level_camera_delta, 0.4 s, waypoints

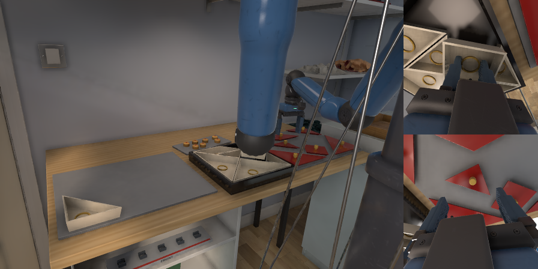R 390 352 1075, 0 100 0, 96 0 28, 94. L 211 377 909, -1 100 0, 97 1 -25, 36. Base. Camera 438, 1 33 94, 100 -3 0

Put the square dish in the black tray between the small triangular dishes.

R500500500 L499507500501500499488 B500500500
